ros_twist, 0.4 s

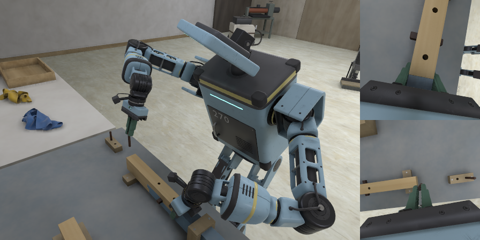R 485 -208 187, 31 1 -95, 7 -100 1, 8. L 499 135 48, 0 -42 -91, -100 0 0, 44. Base. Camera 884 564 742, -57 -65 -50, -77 64 4

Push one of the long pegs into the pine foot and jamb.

right_twist: {linear: {x: 0.010, y: 0.228, z: 0.001}, angular: {x: -0.01, y: -0.01, z: 0.52}}
right_gripper: {position: 0.000}
left_twist: {linear: {x: 0.000, y: 0.000, z: 0.000}, angular: {x: 0.00, y: 0.00, z: 0.00}}
left_gripper: {position: 0.034}
cmd_vel: {linear: {x: 0.000, y: 0.000}, angular: {z: 0.000}}
